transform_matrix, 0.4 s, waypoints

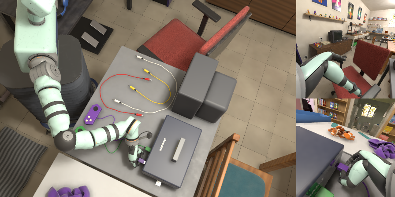R 454 -606 33, 41 -26 -88, -54 -84 0, 7, tips 15 25 90, 15 52 92, 6 37 57. L 480 280 235, 36 -67 -65, -89 -45 -3, 81, tips 13 10 103, 18 -89 104, 3 -89 105. Base. Camera 398 -811 1305, 10 38 -92, 99 -13 5
right matrix: 0.739 -0.535 0.408 0.454 -0.469 -0.845 -0.258 -0.606 0.483 -0.001 -0.876 0.033; gripper: 0.007; thumb: 0.015 0.025 0.090; index: 0.015 0.052 0.092; middle: 0.006 0.037 0.057
left matrix: 0.273 -0.892 0.361 0.480 -0.595 -0.452 -0.665 0.280 0.756 -0.033 -0.653 0.235; gripper: 0.081; thumb: 0.013 0.010 0.103; index: 0.018 -0.089 0.104; middle: 0.003 -0.089 0.105
base: 0.000 0.000 0.000

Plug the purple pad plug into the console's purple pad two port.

right matrix: 0.737 -0.538 0.409 0.460 -0.467 -0.843 -0.266 -0.609 0.488 0.005 -0.873 0.034; gripper: 0.000; thumb: 0.016 0.040 0.083; index: 0.018 0.037 0.084; middle: 0.006 0.037 0.055
left matrix: 0.269 -0.892 0.363 0.480 -0.593 -0.450 -0.667 0.280 0.759 -0.036 -0.650 0.235
base: 0.000 0.000 0.001
